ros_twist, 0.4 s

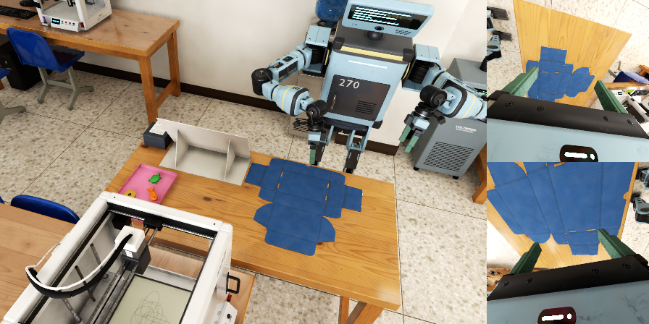R 476 -145 211, 21 14 -97, -98 -1 -21, 110. L 437 197 342, 30 -16 -94, 95 1 31, 110. Base. Camera 1653 -192 1219, -71 -16 -69, -27 96 6

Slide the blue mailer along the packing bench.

right_twist: {linear: {x: -0.081, y: -0.068, z: -0.026}, angular: {x: -0.24, y: 0.37, z: -0.06}}
right_gripper: {position: 0.110}
left_twist: {linear: {x: 0.000, y: 0.000, z: 0.000}, angular: {x: 0.00, y: 0.00, z: 0.00}}
left_gripper: {position: 0.110}
cmd_vel: {linear: {x: 0.000, y: 0.000}, angular: {z: 0.000}}
